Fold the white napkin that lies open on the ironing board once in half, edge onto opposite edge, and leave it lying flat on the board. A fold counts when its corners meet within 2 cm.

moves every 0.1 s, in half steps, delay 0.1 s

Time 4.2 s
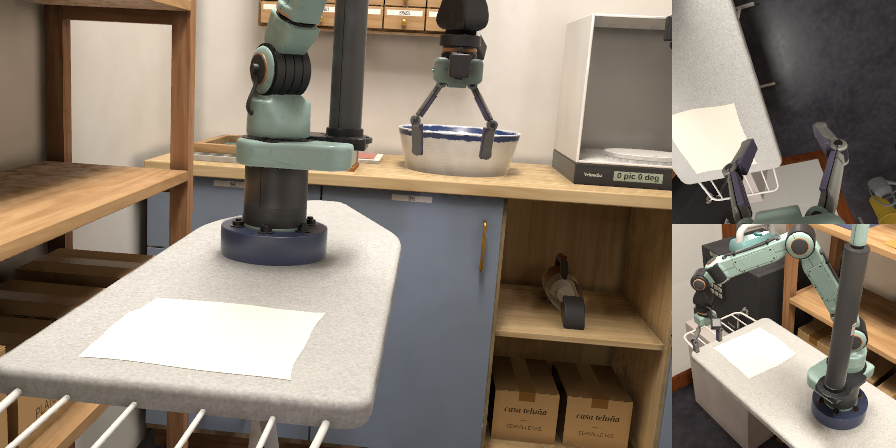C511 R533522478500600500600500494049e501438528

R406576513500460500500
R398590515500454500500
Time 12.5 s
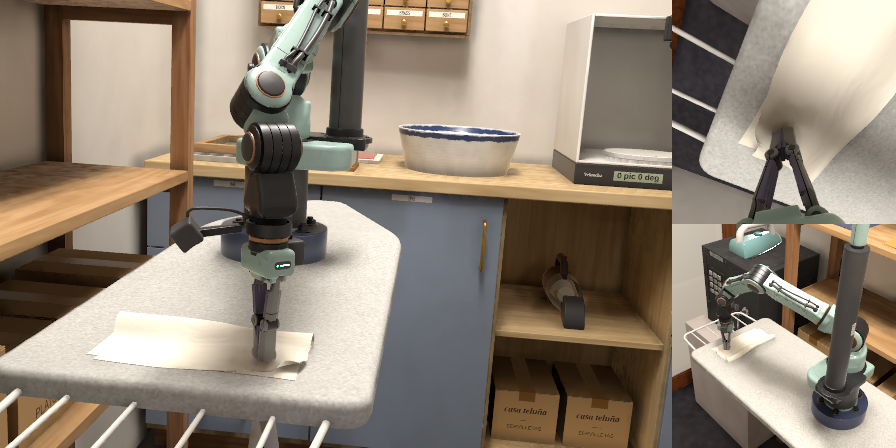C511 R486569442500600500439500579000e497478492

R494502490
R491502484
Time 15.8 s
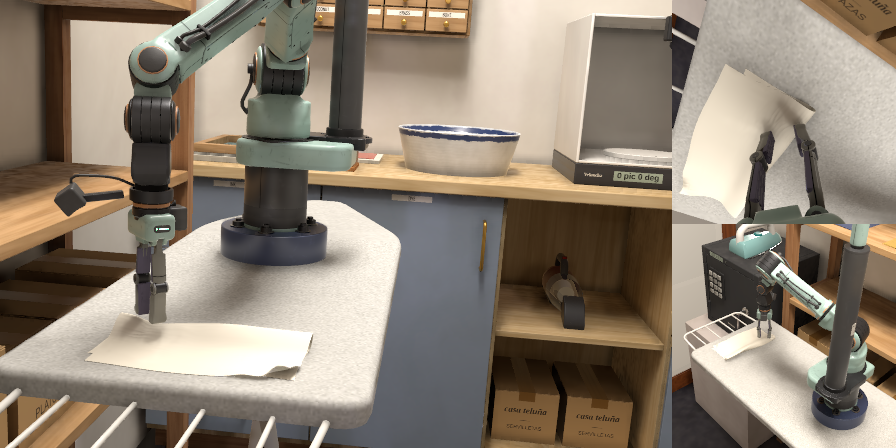C511 R453561458500600500439500579045e487467495

R508386537502500499538
R509416532
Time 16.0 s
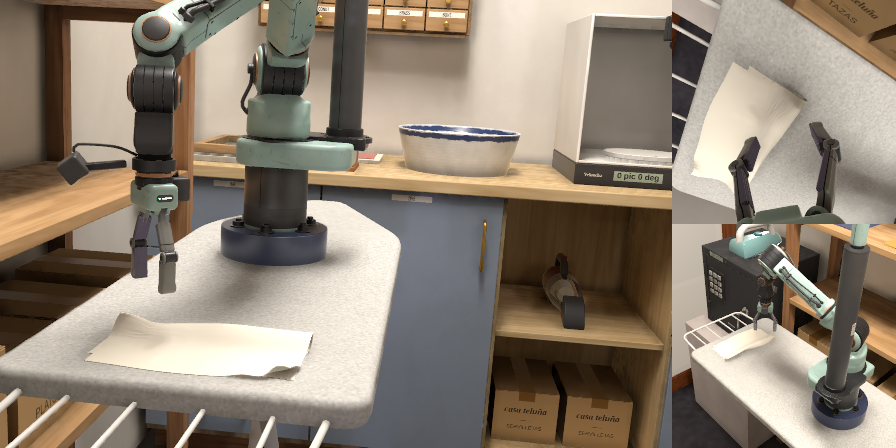C511 R454554460500600500439500579066e488464497

R505452520
R502484508
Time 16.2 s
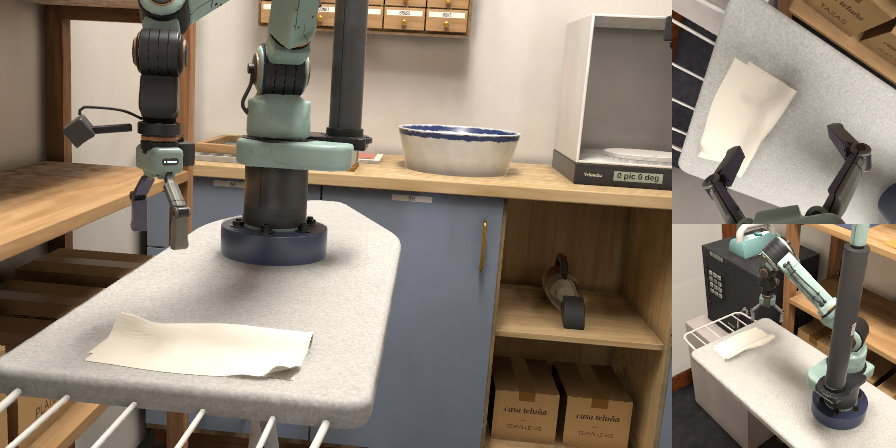C511 R454546463500600500439500579092e489457501

hold
hold
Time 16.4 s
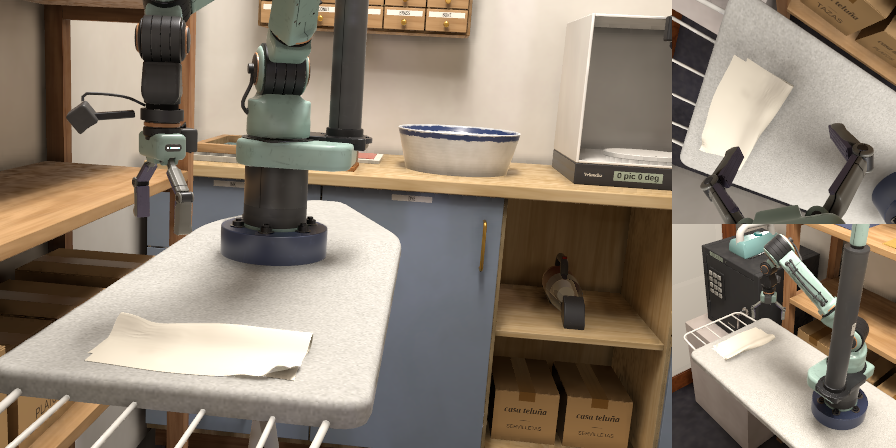C511 R455544464500600500439500579092e490456503

R497516479500500500460
R494534457498500501460
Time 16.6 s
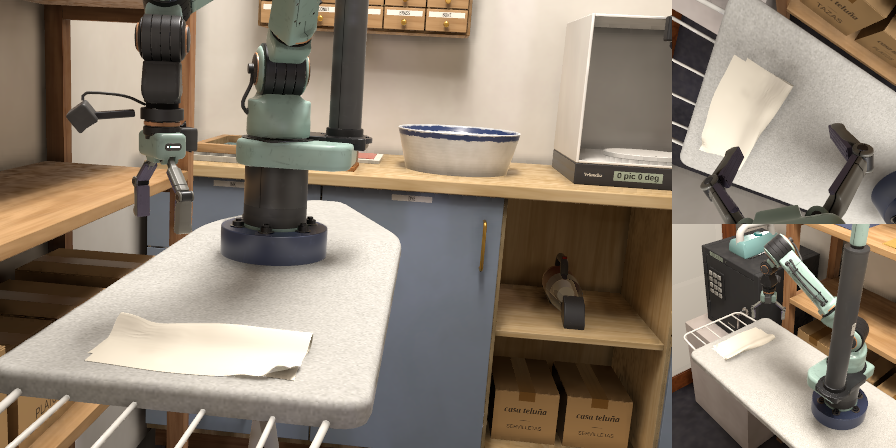C511 R455544464500600501439500579092e490456503

R490558434498500501460
R489576425498500501460
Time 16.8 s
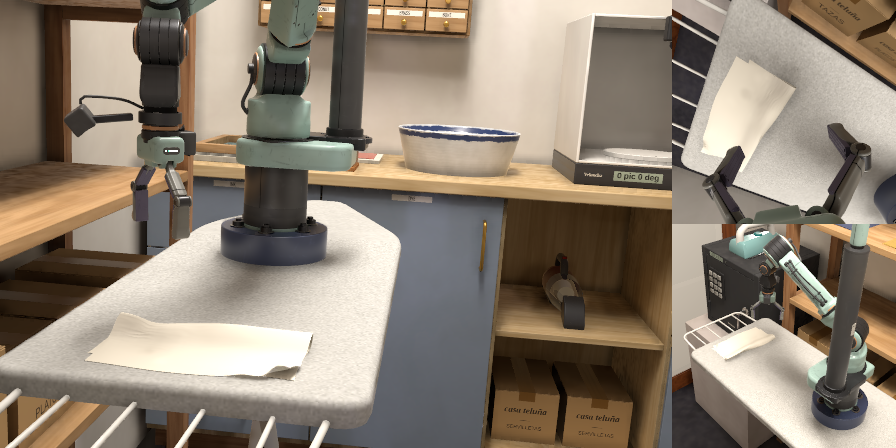C511 R454545461500600500439500579085e489458501

R489590425500500500460
R491596436499500498460
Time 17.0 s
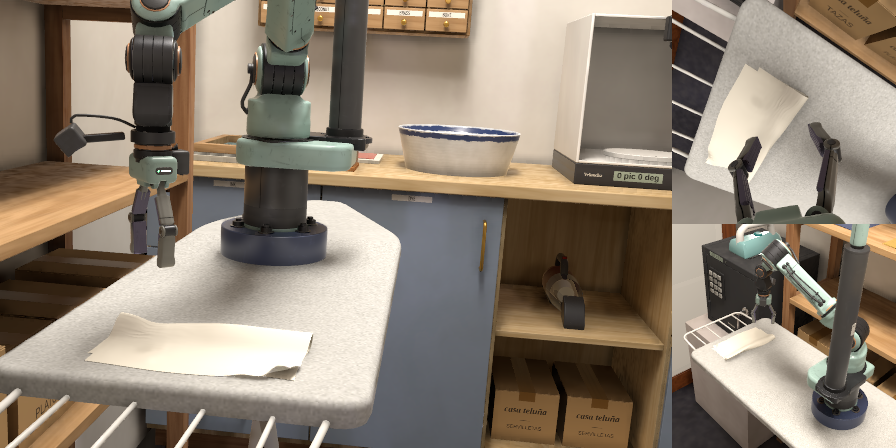C511 R454551455500600500439500579052e486463497

R492586454499502498460
R495572471497502499466
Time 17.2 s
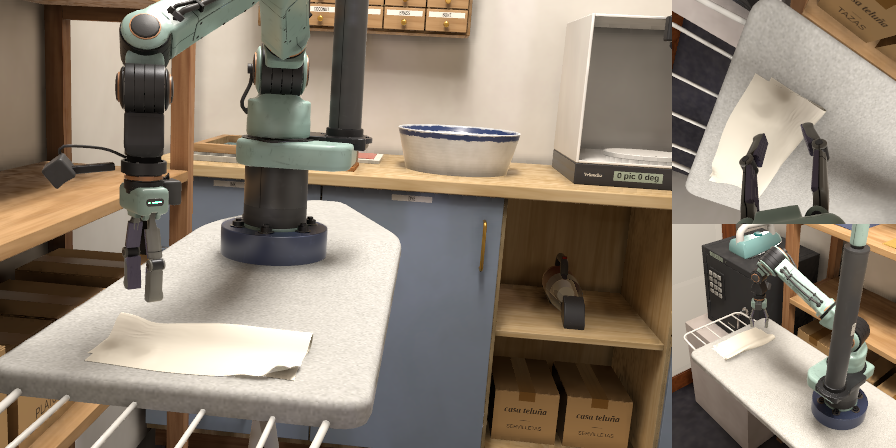C511 R453560449500600500439500579024e481474491

R498552485
R500536496
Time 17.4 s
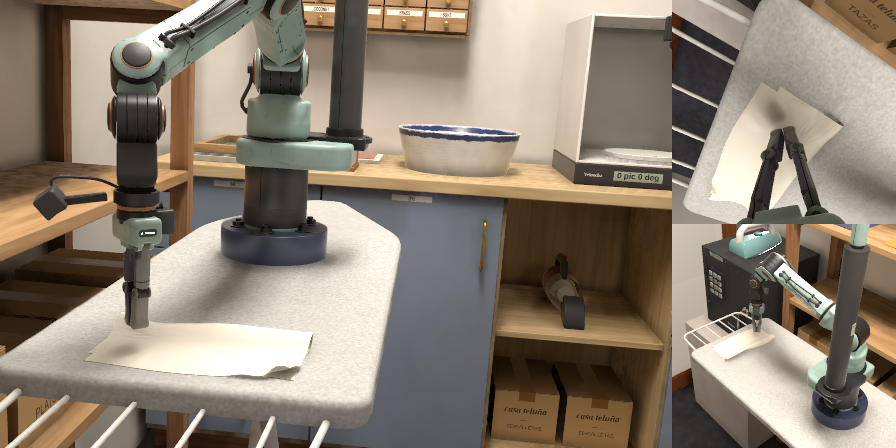C511 R452565447500600500439500580000e480476491

hold
hold
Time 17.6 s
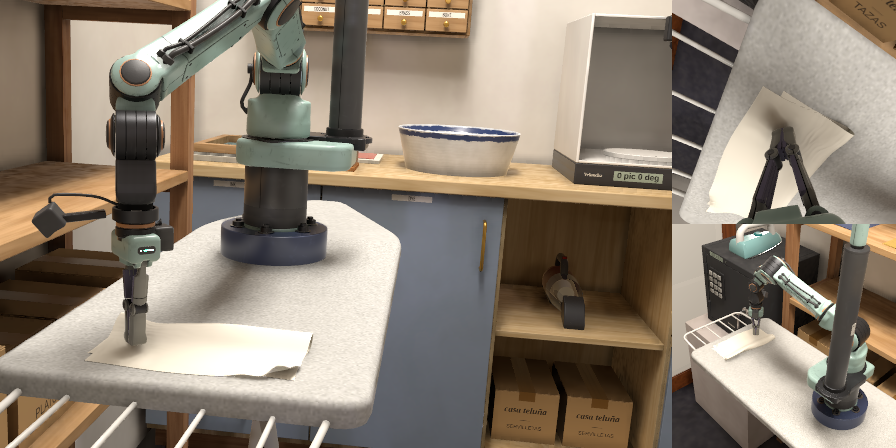C511 R452569446500600500440500580000e480479490

R500502507
R500502516
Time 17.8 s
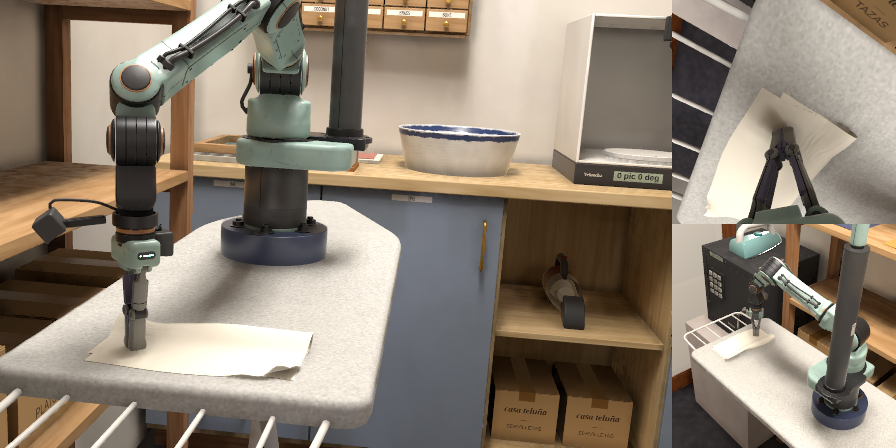C511 R452569446500600499440501580000e480479490

R500502523
R501502525
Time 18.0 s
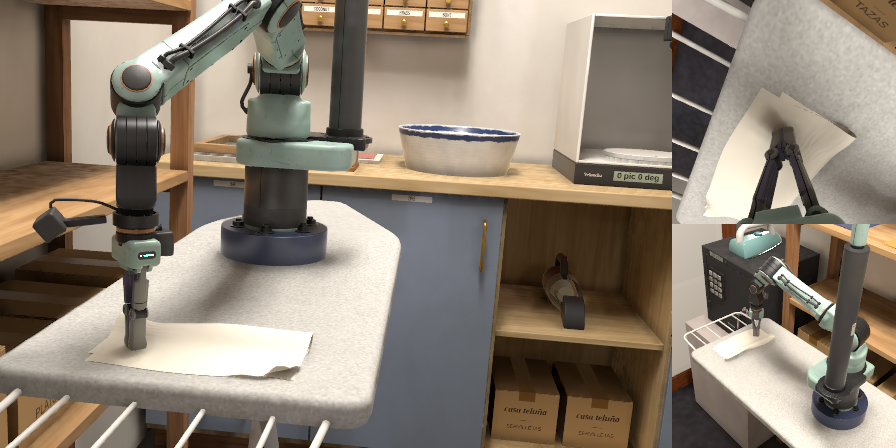C511 R452569447500600499440501580000e480479490

R499502519
hold
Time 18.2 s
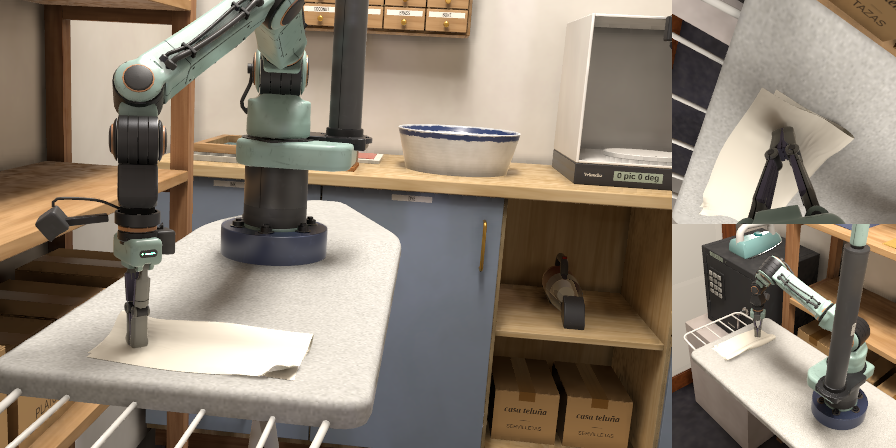C511 R452569449500600499440501580000e481478490

hold
hold
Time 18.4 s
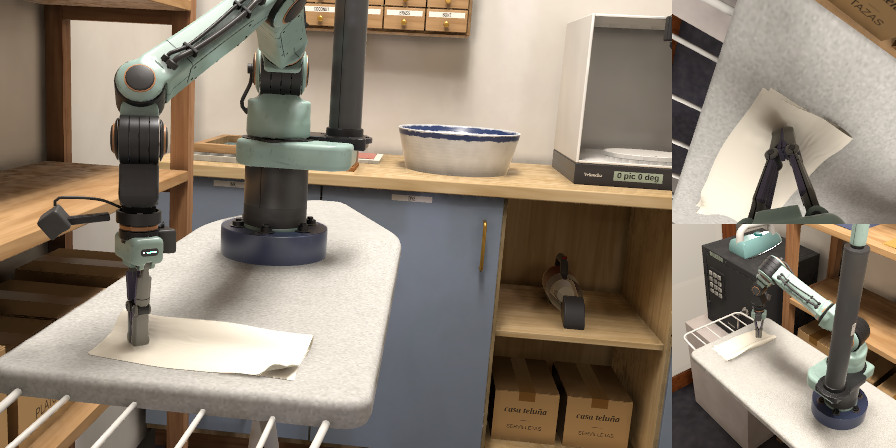C511 R452569450500600499440501580000e482477490

R505502501
R510502501
R510498501
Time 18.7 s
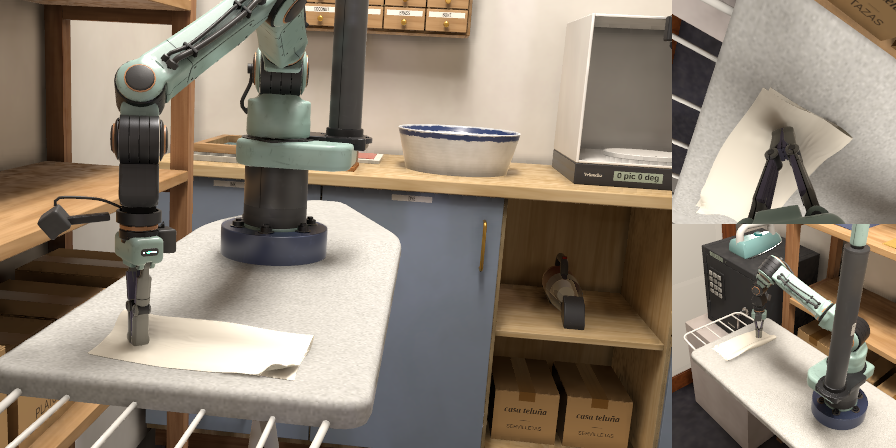C511 R452569450500600499440501580000e482477490

R508490502502498499530
R505472501
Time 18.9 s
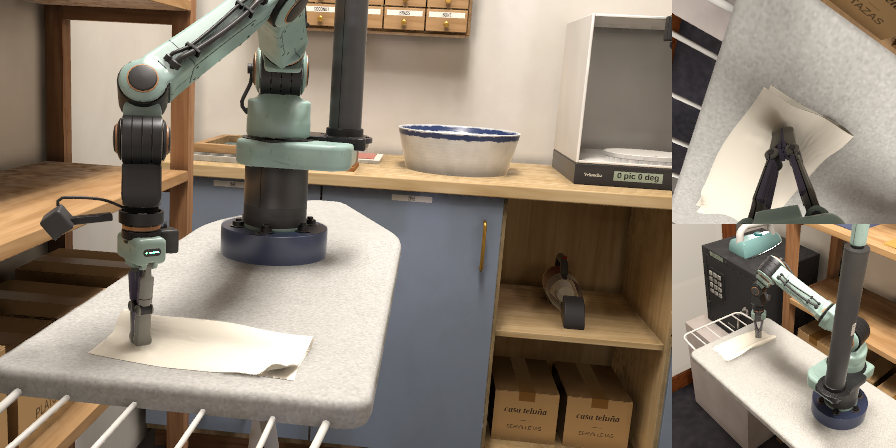C511 R453569450500600499440501580000e482477490

R503448501502500499540
R502422508501500502540
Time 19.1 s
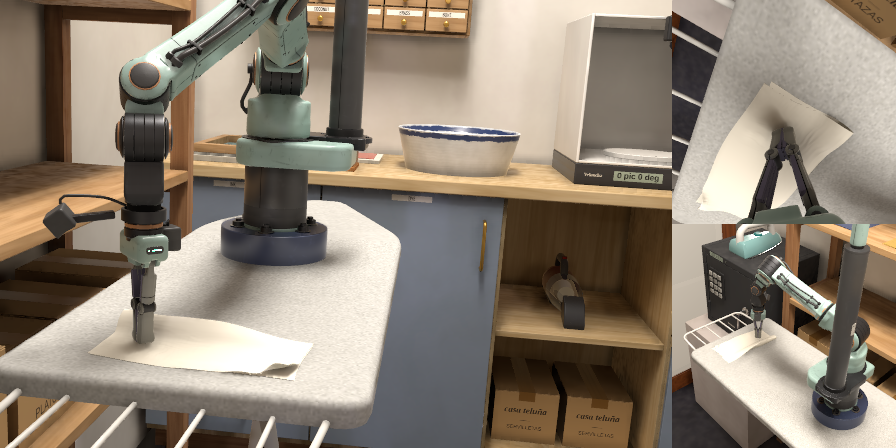C511 R453567450500600500439501579005e483475491

R503400517501500502540e518436531
R505378529501500502540
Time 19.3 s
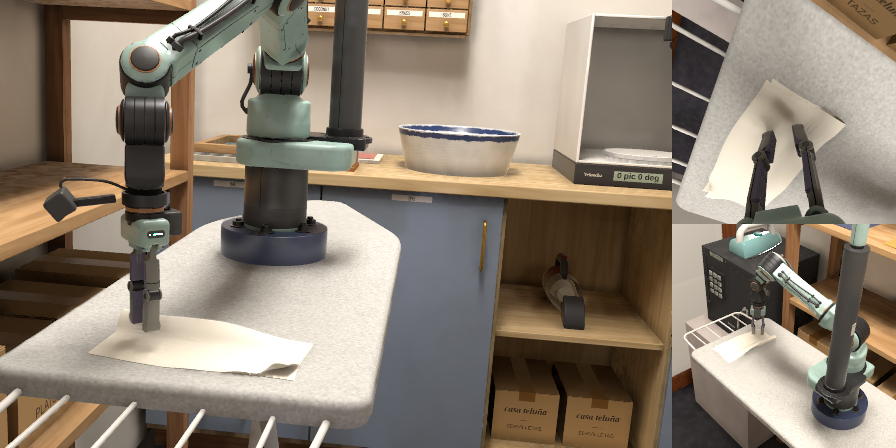C511 R454561450500600500439500579041e484470493

R509368536502500499540
R509398532502500499529
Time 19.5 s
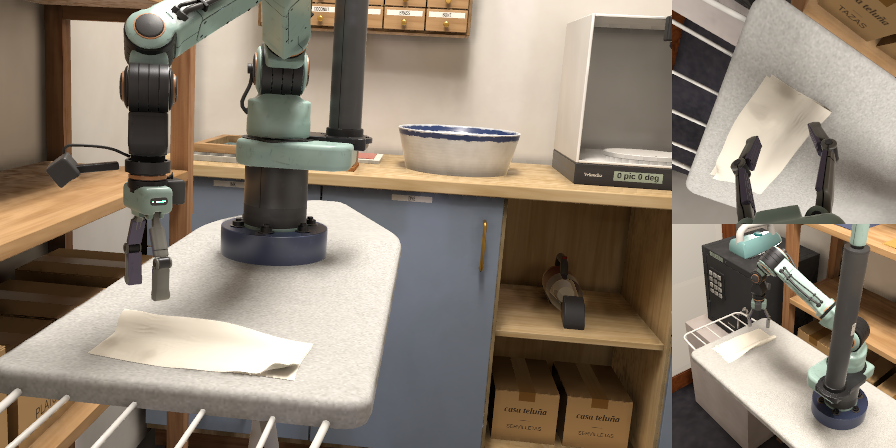C511 R454554452500600500439500579063e485467495

hold
R502480508
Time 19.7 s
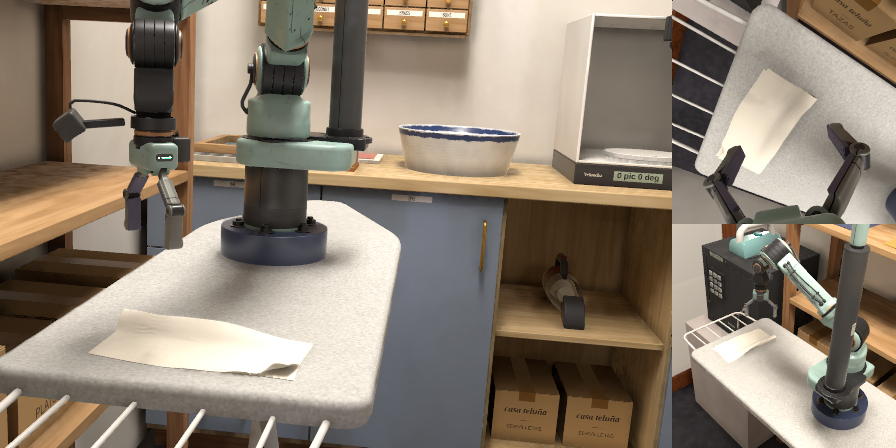C511 R455543455500600500439500579092e486460499

hold
hold
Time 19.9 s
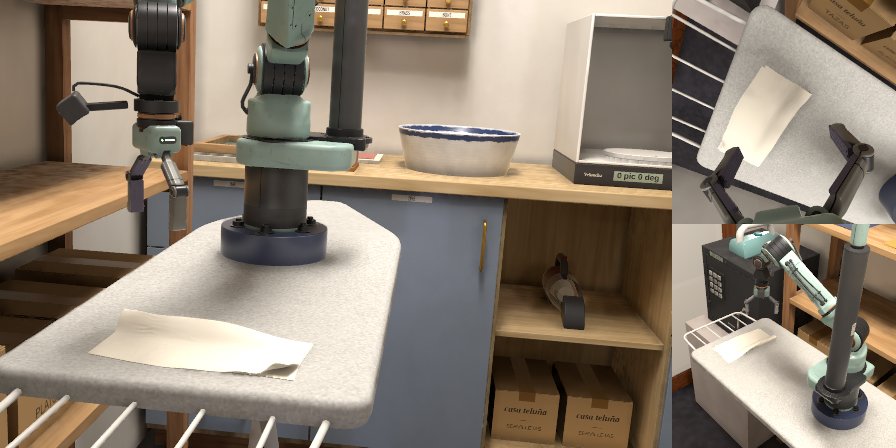C511 R455541456500600501439499579092e487458501

hold
R523512489500500500460
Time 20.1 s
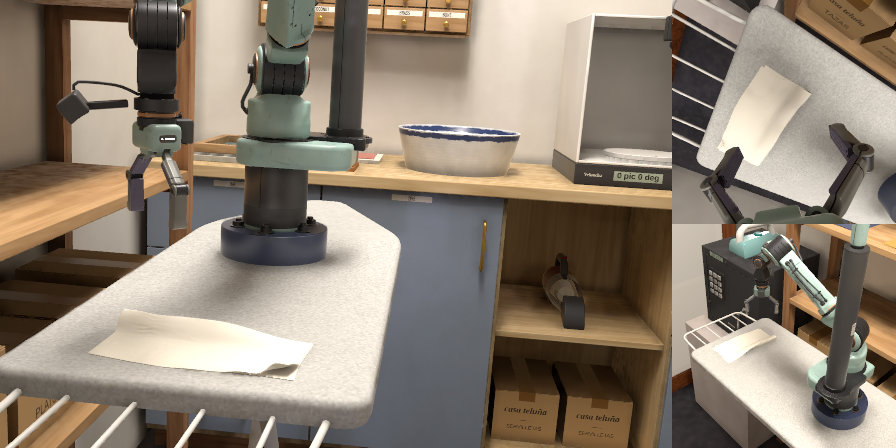C511 R455541456500600501439499579092e487458501

R547524477500500500460
R577544462500500500460
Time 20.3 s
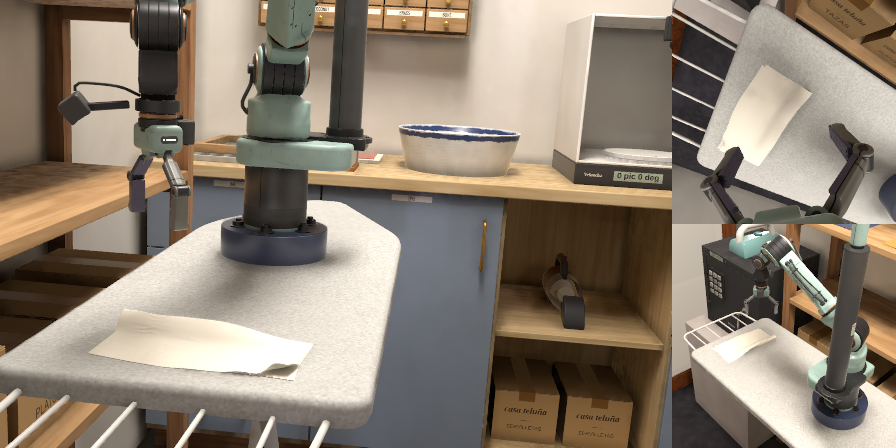C511 R456542455500600501439499579089e487458501

R594556455500500500460
R605572450500500500460
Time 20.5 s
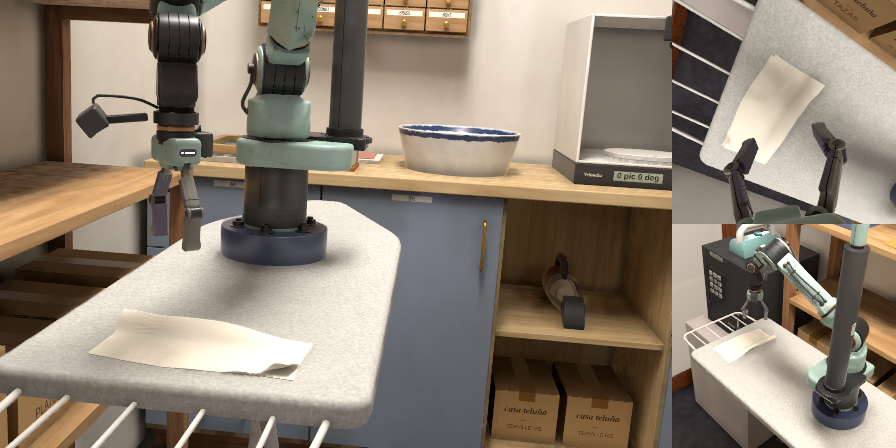C511 R462545452500600501439499579055e489460500

R607580449498500501460
R598586454497500499469
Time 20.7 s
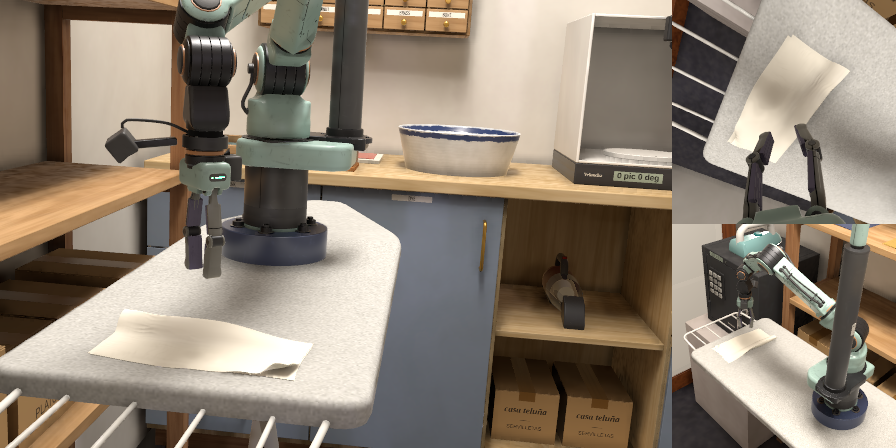C511 R471551448500600501439499579021e492463498

R585586460
R560578472
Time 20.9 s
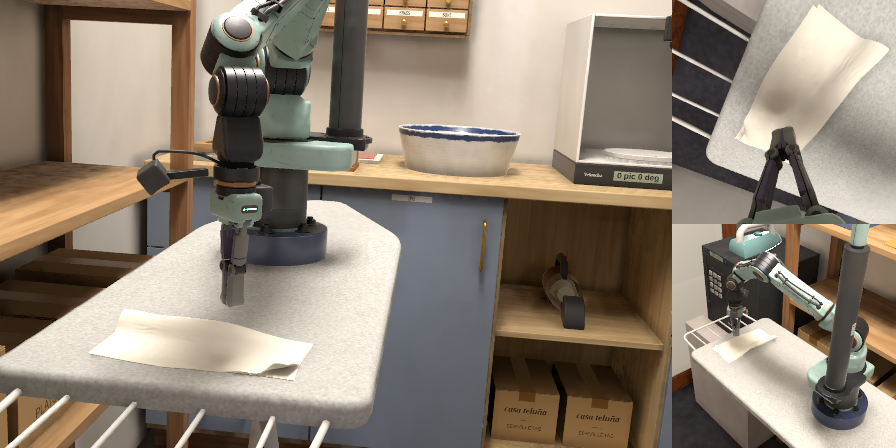C511 R479558444500600500439500579000e495469496

R540564481
R518548492
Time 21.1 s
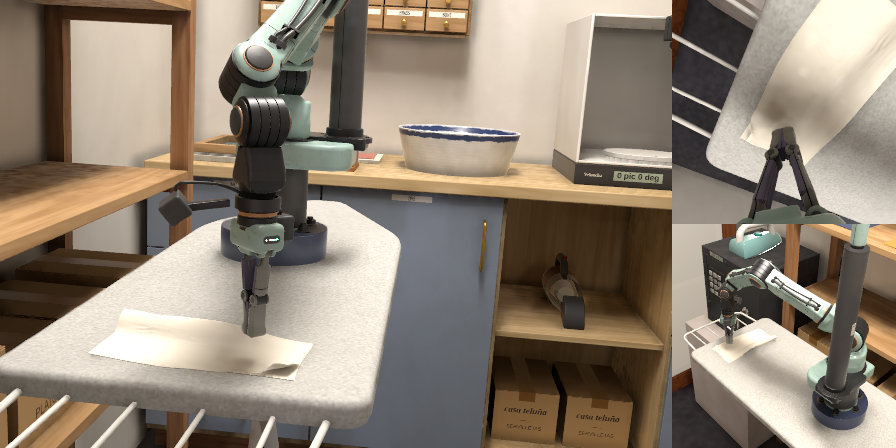C511 R485565442500600500439500579000e496476493

R509532495
R502518499
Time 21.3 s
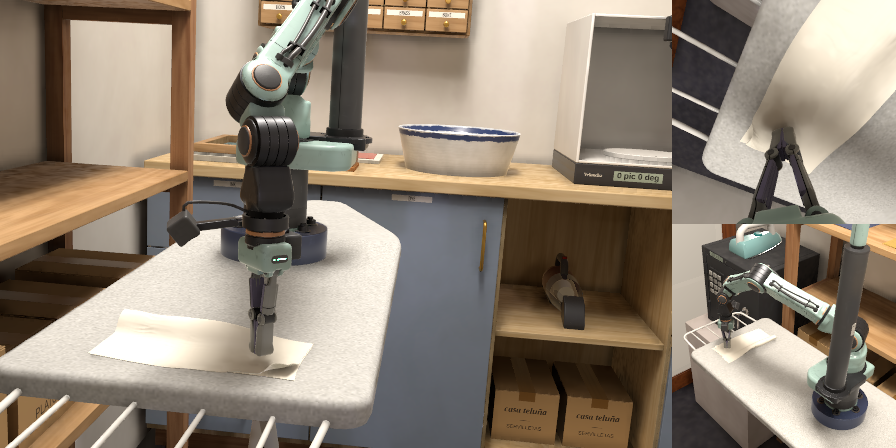C511 R486568441500600500439500579000e497478492

hold
R502504496
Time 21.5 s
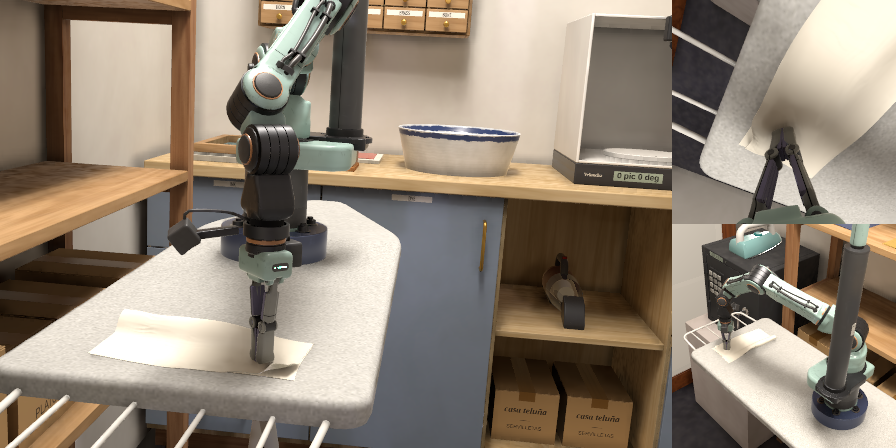C511 R486569441500600500439500579000e497479492

R504502491
R505502488
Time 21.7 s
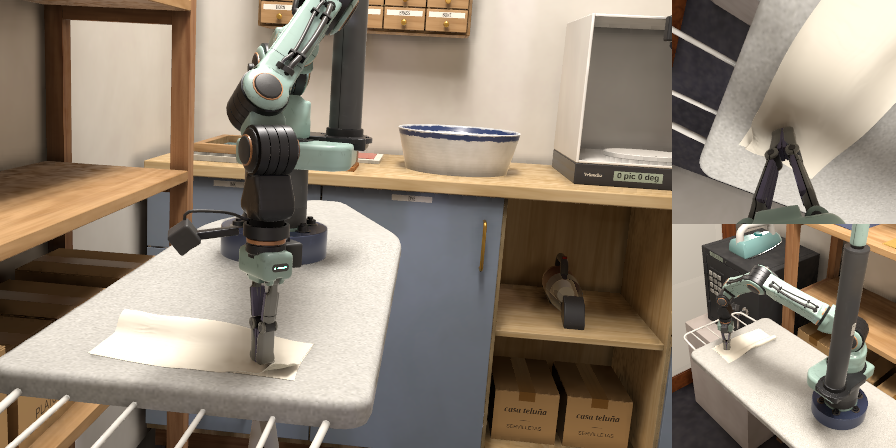C511 R486569441500600500439500579000e497479492

R506502487
R505500493
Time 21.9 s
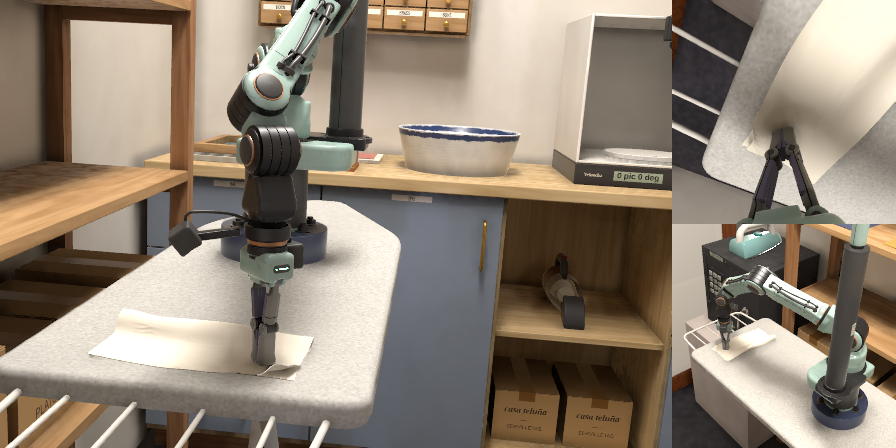C511 R486569440500600500439500579000e496480492

R504496495500500500530
R502480499
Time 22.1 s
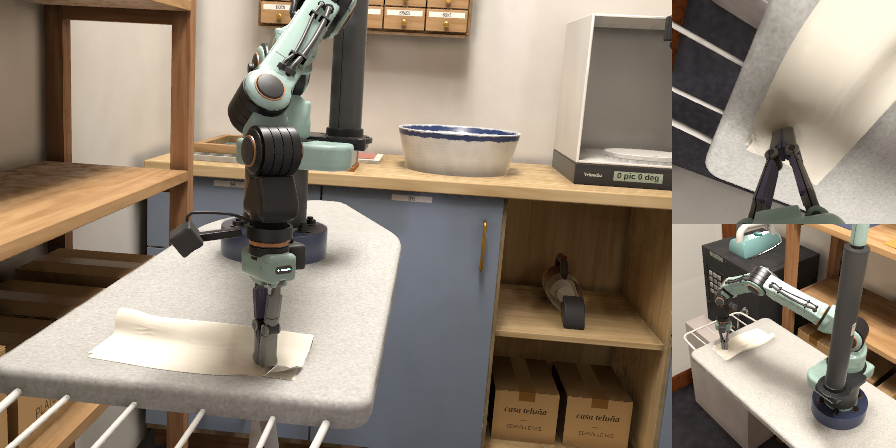C511 R487569439500600500439500579000e496480491

R500458500500500500540
R498426508500500500540
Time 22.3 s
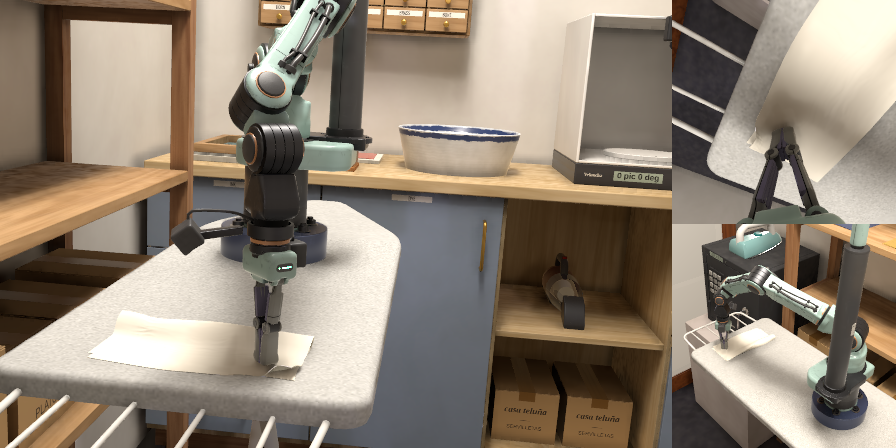C511 R487568439500600500439500579000e496480491

R498404517500500500540
R499386531500500500540
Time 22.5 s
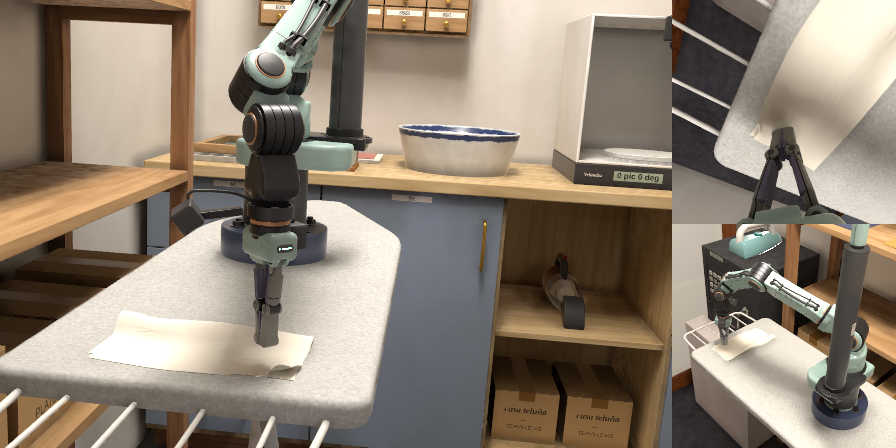C511 R487562440500600500439500579000e496477492

R499386538500500500540
R499416533500500500540
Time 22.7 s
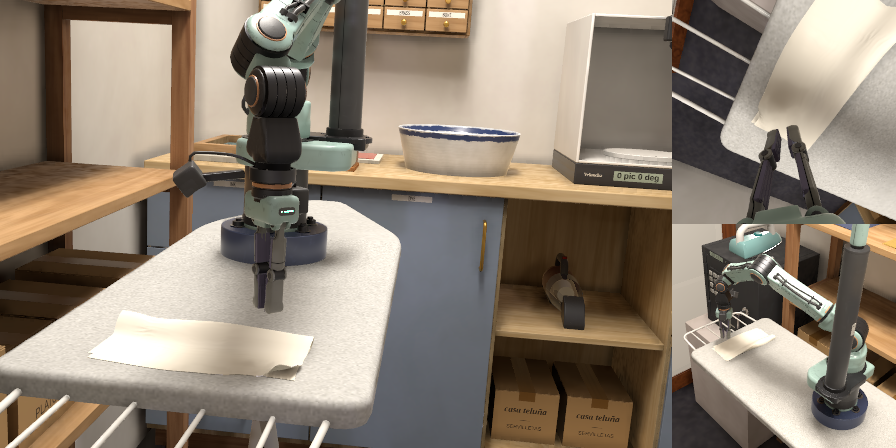C511 R487553442500600499439500579018e497470496

R498454520502500499540
R499484510503500501540
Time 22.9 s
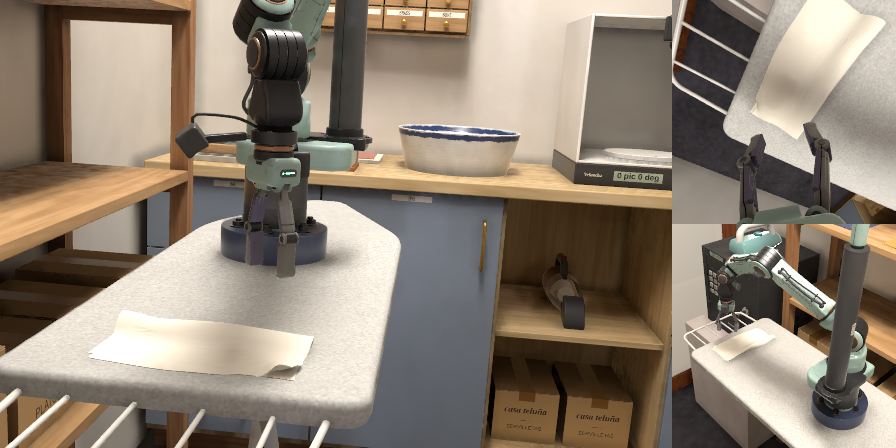C511 R487546445500600499439501579053e498463500

R499496503503500501531
R500500500500500500500
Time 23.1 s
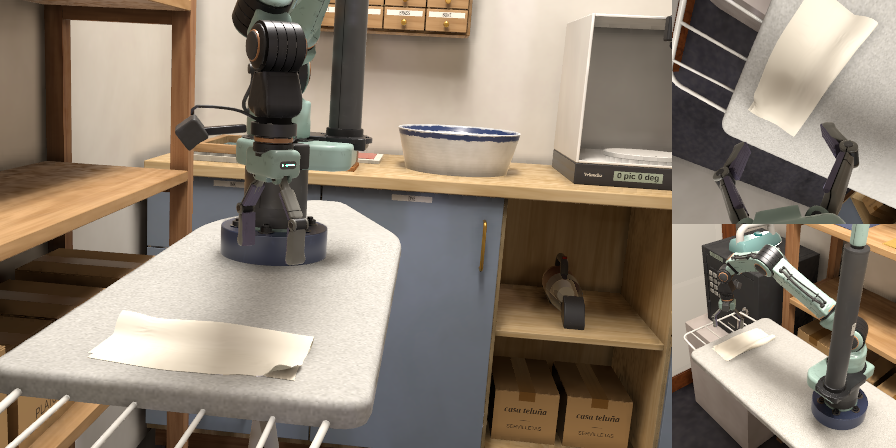C511 R486545446500600500439500579088e498461501

hold
hold
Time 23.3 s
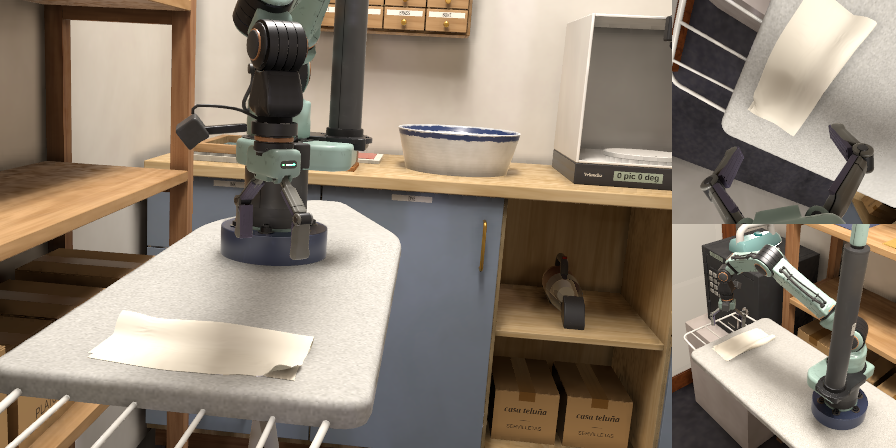C511 R486545446500600500439500579092e498461501

hold
hold
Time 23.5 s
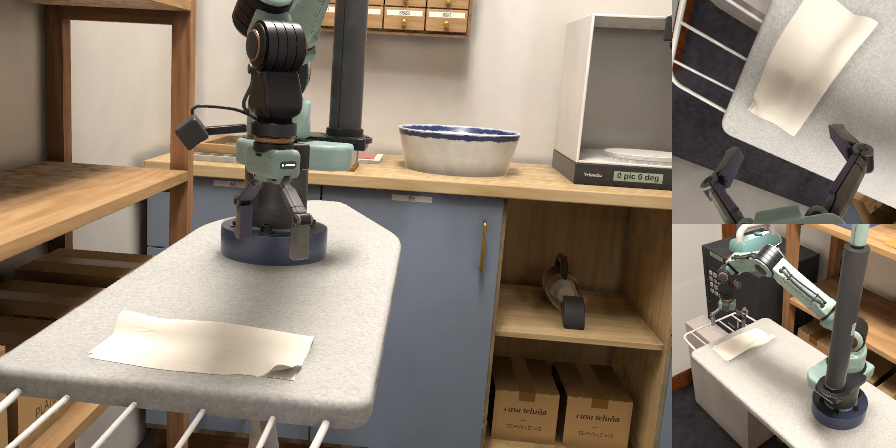C511 R486545446500600500439500579092e498461501

hold
hold
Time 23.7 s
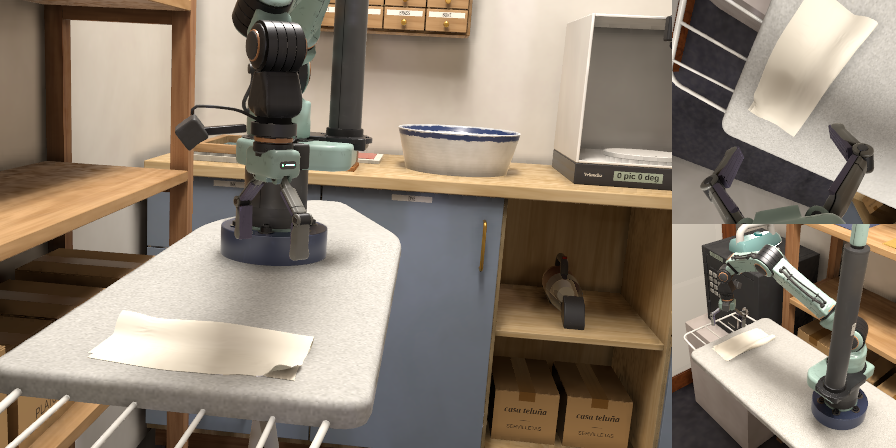C511 R486545446500600500439500579092e498461501

hold
hold
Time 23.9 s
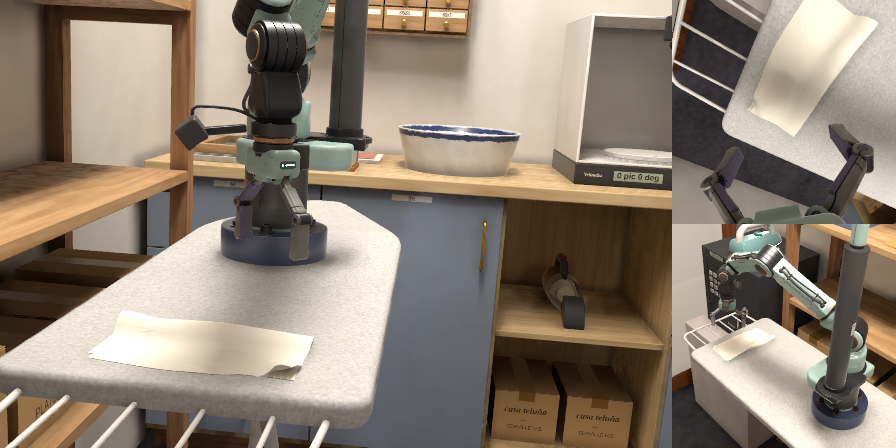C511 R486545446500600500439500579092e498461501

hold
hold
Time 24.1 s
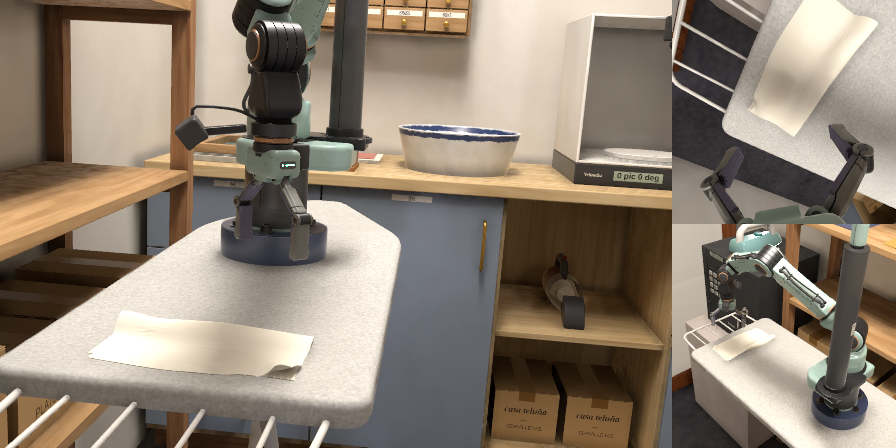C511 R486545446500600500439500579092e498461501

done
